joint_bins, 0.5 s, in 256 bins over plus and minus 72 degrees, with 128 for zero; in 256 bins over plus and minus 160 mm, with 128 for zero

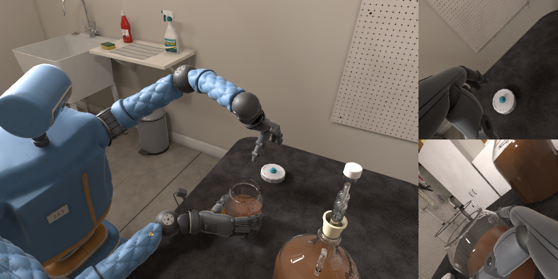R joints 83 -1 -77 79 -5 -38 152, 673 236 75, 20 96 -17, 98 -21 0, 96, tips 17 -8 123, 30 114 118, 6 111 122, -18 111 119. L joints 146 36 -122 73 84 -103 104, 674 402 182, 0 0 -100, -18 -98 0, 96, tips 18 17 119, 30 -111 121, 6 -111 122, -18 -111 119. Torso joints 133. Camera 901 -296 722, -44 69 -57, 85 52 -2

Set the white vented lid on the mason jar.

128 128 128 128 128 128 128 235 128 128 128 129 128 128 128 127 128 127 128 128 117 145 126 133 114 144 123 255 128 128 128 128 128 128 128 128 128 128 128 128 129
